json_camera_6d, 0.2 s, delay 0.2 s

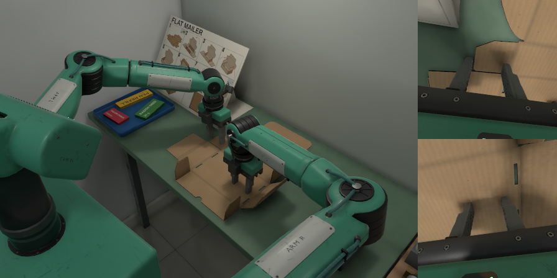R 98 136 1088, 3 76 65, 68 46 -57, 44. L 26 -6 1245, 8 81 58, 67 38 -63, 46. Base. Camera 826, -3 -76 -65
{"right": {"position": [0.098, 0.136, 1.088], "rotation": [0.730, -0.463, 0.503, 0.683, 0.462, -0.566], "gripper": 0.044}, "left": {"position": [0.026, -0.006, 1.245], "rotation": [0.734, -0.444, 0.515, 0.674, 0.382, -0.632], "gripper": 0.046}, "base": [0.000, 0.000, 0.000]}

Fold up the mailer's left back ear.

{"right": {"position": [0.099, 0.146, 1.096], "rotation": [0.732, -0.461, 0.502, 0.681, 0.467, -0.564], "gripper": 0.044}, "left": {"position": [0.026, 0.004, 1.254], "rotation": [0.733, -0.447, 0.513, 0.675, 0.383, -0.631], "gripper": 0.046}, "base": [0.000, 0.000, 0.000]}
